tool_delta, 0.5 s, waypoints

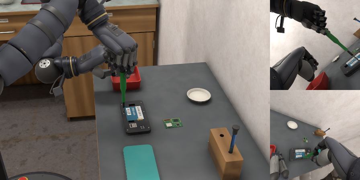R -34 467 779, -1 100 -8, 90 -3 -43, 3, tips 16 34 124, 16 59 125, 6 45 63, -10 43 56, -22 42 50. L -33 527 894, 85 49 19, -51 86 6, 0, tips 21 -44 80, 18 -48 125, 6 -43 74, -10 -40 67, -22 -39 60. Base. Camera 1489, 0 56 83, 100 1 0

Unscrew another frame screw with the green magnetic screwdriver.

R500500498500500500497t503520493i503482493m500500500r500499500l500500500 L500500500t500500499i500500500m500500500r500500500l500500500 B500500500
